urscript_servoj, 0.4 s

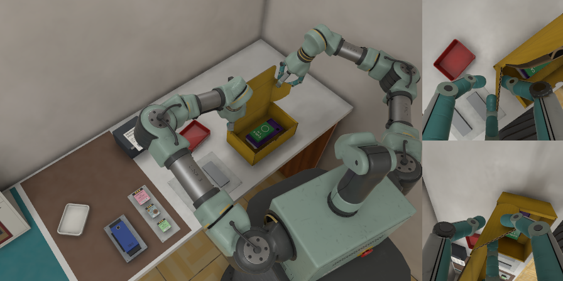R joints 86 50 -77 92 -119 96 21, 582 -262 194, 23 25 -94, -97 18 -19, 27, tips 0 -21 147, 21 10 147, -18 10 147. L joints 108 17 -107 105 -117 78 -18, 524 -1 194, 32 -13 -94, 6 -99 15, 26, tips 0 21 147, 17 -10 146, -19 -13 147. Torso joints 406. Base. Camera -135 411 1195, 50 -26 -83, -45 -89 0
servoj([1.5082, 0.8755, -1.3431, 1.6046, -2.0781, 1.6789, 0.3633]) # right
rq_move(206) # right
set_thumb([0.000, -0.021, 0.147]) # right
set_index([0.021, 0.010, 0.147]) # right
set_middle([-0.018, 0.010, 0.147]) # right
servoj([1.8869, 0.2973, -1.8627, 1.8313, -2.0477, 1.3688, -0.3063]) # left
rq_move(208) # left
set_thumb([0.000, 0.021, 0.147]) # left
set_index([0.017, -0.010, 0.146]) # left
set_middle([-0.019, -0.013, 0.147]) # left
set_torso([0.406])
set_base([0.000, 0.000, 0.0000])

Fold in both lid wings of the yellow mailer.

servoj([1.5012, 0.8425, -1.3410, 1.8318, -2.3813, 1.8074, 1.1851]) # right
rq_move(210) # right
set_thumb([0.000, -0.021, 0.146]) # right
set_index([0.015, 0.012, 0.146]) # right
servoj([1.8996, 0.0999, -1.8679, 1.7107, -2.1095, 1.6221, 0.2586]) # left
rq_move(211) # left
set_index([0.018, -0.010, 0.147]) # left
set_middle([-0.019, -0.007, 0.146]) # left
set_base([0.000, 0.000, 0.0004])
